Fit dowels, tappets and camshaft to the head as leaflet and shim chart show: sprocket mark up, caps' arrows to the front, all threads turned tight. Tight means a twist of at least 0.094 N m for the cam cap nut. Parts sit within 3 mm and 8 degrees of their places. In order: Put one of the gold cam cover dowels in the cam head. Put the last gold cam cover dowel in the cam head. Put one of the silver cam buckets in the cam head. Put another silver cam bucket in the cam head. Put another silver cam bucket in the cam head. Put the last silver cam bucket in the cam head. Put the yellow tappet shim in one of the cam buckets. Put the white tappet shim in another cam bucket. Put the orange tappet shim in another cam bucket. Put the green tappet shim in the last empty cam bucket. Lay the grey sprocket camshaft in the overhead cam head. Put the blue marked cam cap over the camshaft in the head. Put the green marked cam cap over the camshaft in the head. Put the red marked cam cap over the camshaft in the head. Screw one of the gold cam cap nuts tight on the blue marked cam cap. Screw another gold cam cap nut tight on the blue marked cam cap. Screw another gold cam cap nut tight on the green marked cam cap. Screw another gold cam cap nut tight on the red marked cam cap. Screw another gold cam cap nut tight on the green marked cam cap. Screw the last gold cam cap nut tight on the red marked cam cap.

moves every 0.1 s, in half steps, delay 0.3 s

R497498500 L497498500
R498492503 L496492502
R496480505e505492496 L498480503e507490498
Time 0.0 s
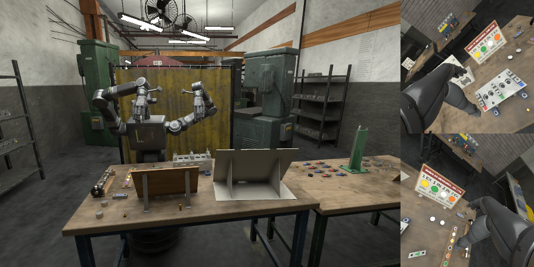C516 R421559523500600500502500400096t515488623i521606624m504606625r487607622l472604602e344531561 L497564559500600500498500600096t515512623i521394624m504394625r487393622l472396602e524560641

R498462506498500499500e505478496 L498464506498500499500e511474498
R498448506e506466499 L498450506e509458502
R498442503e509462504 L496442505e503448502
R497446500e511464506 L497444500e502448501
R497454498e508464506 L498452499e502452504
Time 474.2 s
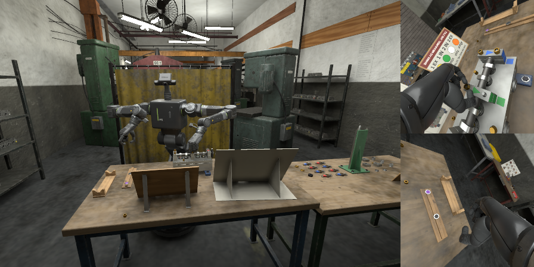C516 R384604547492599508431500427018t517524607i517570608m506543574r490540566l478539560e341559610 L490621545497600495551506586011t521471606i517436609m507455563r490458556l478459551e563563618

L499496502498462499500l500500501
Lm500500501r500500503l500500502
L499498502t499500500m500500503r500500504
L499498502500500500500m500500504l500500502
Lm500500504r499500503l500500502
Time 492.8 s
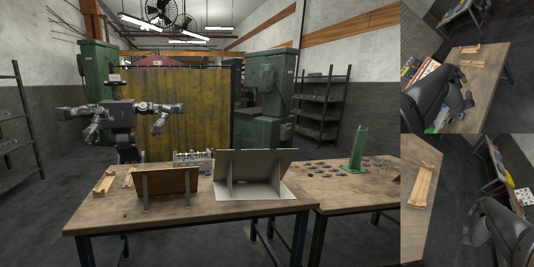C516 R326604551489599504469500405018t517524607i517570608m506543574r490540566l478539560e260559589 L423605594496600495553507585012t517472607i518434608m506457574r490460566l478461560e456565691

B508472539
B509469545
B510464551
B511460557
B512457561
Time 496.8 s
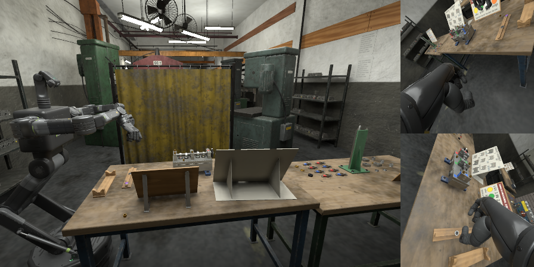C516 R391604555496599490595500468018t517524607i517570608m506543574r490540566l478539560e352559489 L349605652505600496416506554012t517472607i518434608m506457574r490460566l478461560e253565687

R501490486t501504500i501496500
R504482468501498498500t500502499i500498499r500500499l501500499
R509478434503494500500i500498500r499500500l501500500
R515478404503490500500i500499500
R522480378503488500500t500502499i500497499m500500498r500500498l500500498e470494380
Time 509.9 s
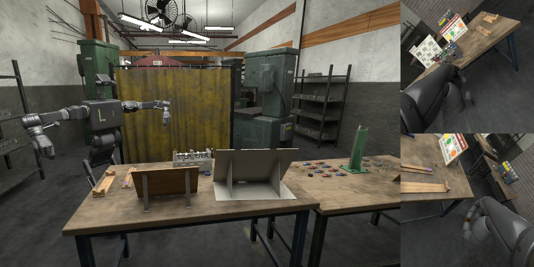C516 R308604487500600500580500440002t518534606i518558608m506544563r490543556l478542551e239564558 L431604677501600494487506599012t517472607i518434608m506457574r490460566l478461560e401565773

B546555487
B547556487
B548557487
B548558486
B549558486
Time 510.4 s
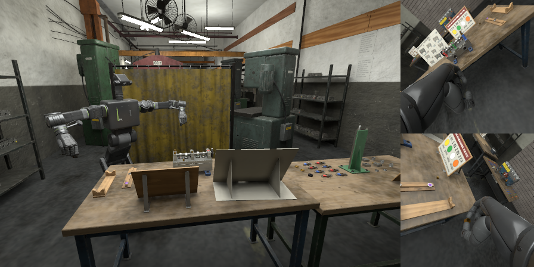C516 R337604491500600500577500436002t518534606i518558608m506544563r490543556l478542551e272564565 L469604675500600494491506599012t517472607i518434608m506457574r490460566l478461560e443565773

B548558487
B549559487
B548557487
B548557487
B547557487
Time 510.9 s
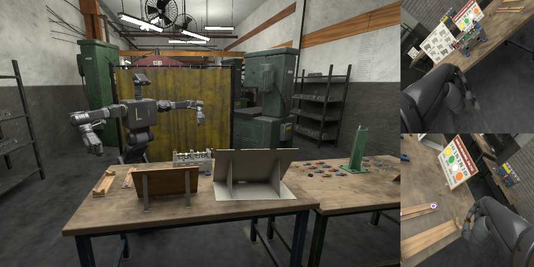C516 R368605494500600500573500432002t518534606i518558608m506544563r490543556l478542551e307564572 L509604671500600494496506600012t517472607i518434608m506457574r490460566l478461560e489565770

B547556487
B546555487
B545553487
B544552488
B543552488
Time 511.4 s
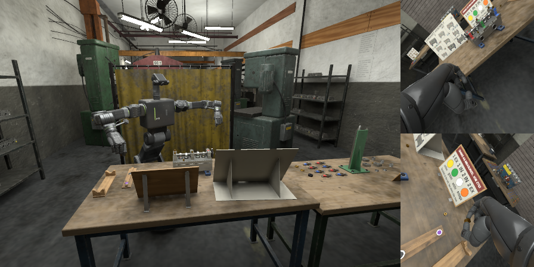C516 R399604496500600500570500429002t518534606i518558608m506544563r490543556l478542551e341564576 L549604665499600494501506600012t517472607i518434608m506457574r490460566l478461560e533565765

B541550489
B539547489
B537545489
B535543490
B534541491
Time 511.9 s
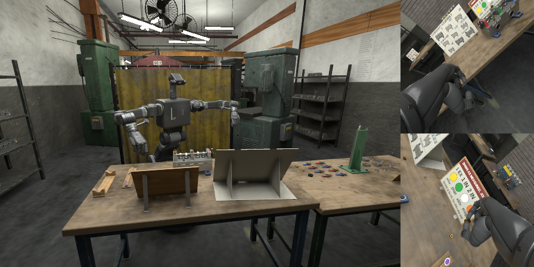C516 R427604495500600500567500425002t518534606i518558608m506544563r490543556l478542551e372564578 L584604658499600494506506600012t517472607i518434608m506457574r490460566l478461560e572565758

B532538491
B530536492
B528534492
B525531493
B523528494
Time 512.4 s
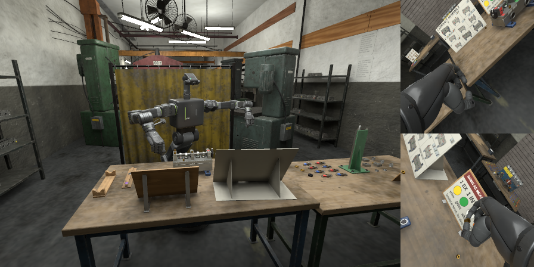C516 R449604495500600500564500423002t518534606i518558608m506544563r490543556l478542551e397564579 L612604651499600494509506599012t517472607i518434608m506457574r490460566l478461560e603565752

B520524495
B518521495
B515518495
B512515496
B510512497
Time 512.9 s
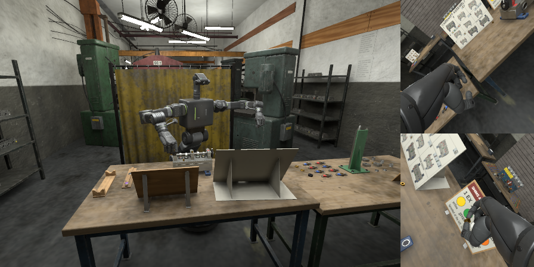C516 R465604493500600500562500422002t518534606i518558608m506544563r490543556l478542551e413564579 L632605646499600494512506599012t517472607i518434608m506457574r490460566l478461560e624565747

B507509498
B504505499
hold
hold
hold
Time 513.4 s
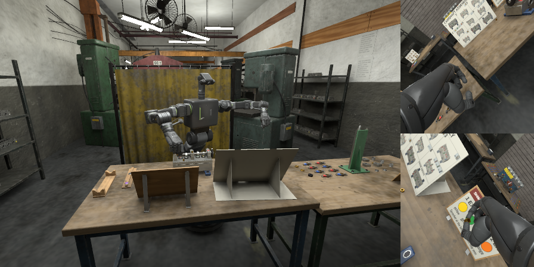C516 R471604493500600500561500421002t518534606i518558608m506544563r490543556l478542551e419564579 L640605643499600494513506599012t517472607i518434608m506457574r490460566l478461560e631565745

hold
hold
hold
R509490512
R521482526500502500500
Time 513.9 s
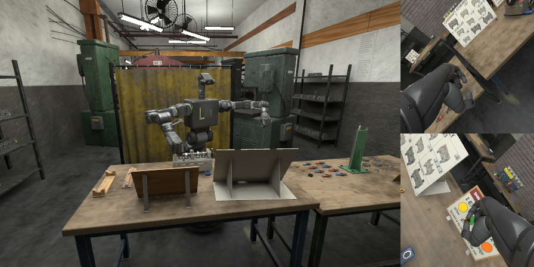C516 R471604493500600500561500421002t518534606i518558608m506544563r490543556l478542551e420564579 L640604643499600494513506599012t517472607i518434608m506457574r490460566l478461560e632565745

R542478554
R564482581500504500500
R583488603500506500500
R591496611500506500500
R596504615502506501500
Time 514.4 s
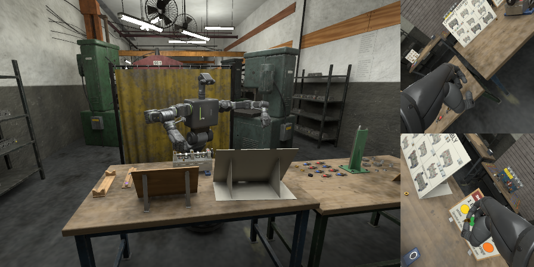C516 R475602498500600500560500420002t518534606i518558608m506544563r490543556l478542551e418564581 L640604643499600494513506599012t517472607i518434608m506457574r490460566l478461560e632565745

R598512616e512496491
R594522614501504498500e522498484
R591530609501506498500e532504477
R579548595e543514473
R563556575502504501500e542518474
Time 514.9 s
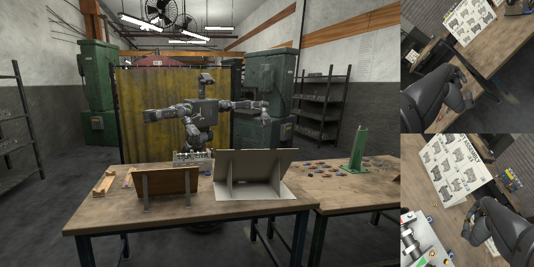C516 R501602529500600499556500417002t518534606i518558608m506544563r490543556l478542551e417563581 L640604643499600494513506599012t517472607i518434608m506457574r490460566l478461560e632565745

R536556545e530518483
R516544519
R500524503501500498500t500505497i501494498
hold
hold
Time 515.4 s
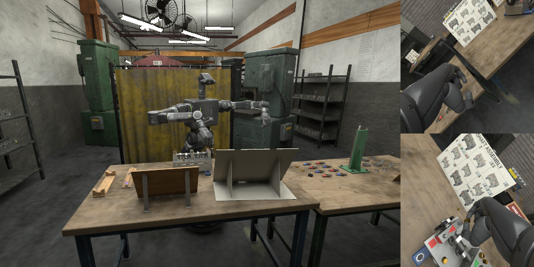C516 R517615547499600500553500415002t518534606i518558607m506544563r490543556l478542551e425567576 L640605643499600494513506599012t517472607i518434608m506457574r490460566l478461560e632565745

hold
hold
hold
hold
hold
